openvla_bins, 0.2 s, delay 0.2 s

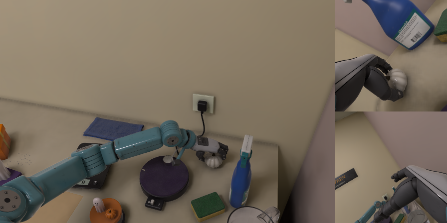R 73 331 341, -49 -50 72, 78 -62 9, 96, tips 15 -12 123, 21 106 124, 4 106 125. L 171 174 985, 31 56 77, -95 20 24, 56, tips 15 -11 124, 21 -83 125, 4 -82 125. Camera 803, -7 -77 -63

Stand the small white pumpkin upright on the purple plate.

128 128 128 128 128 128 255 128 128 128 128 128 128 128 128 128 123 116 116 128 128 128 110 128 128 128 128 128 128 128 128 128
